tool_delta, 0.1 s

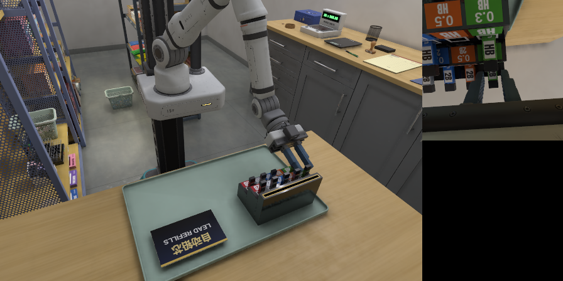R 268 486 522, 39 38 -84, 91 0 42, 26. Base. Camera 1460, 1 61 79, 100 -2 0

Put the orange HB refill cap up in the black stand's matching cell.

R497499475498505502500
